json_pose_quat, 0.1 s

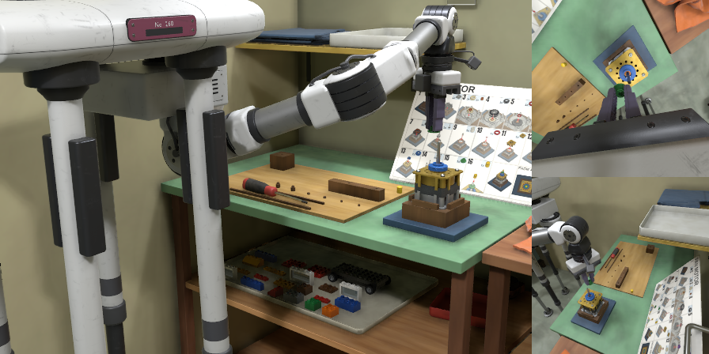R 671 -310 1009, 0 0 -100, -47 -88 0, 14. Base. Camera -696 -983 1309, 73 62 -27, 64 -77 -2
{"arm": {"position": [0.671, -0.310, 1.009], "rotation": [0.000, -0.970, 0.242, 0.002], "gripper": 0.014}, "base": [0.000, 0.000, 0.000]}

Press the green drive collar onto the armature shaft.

{"arm": {"position": [0.664, -0.327, 1.002], "rotation": [0.000, -0.968, 0.250, 0.002], "gripper": 0.000}}
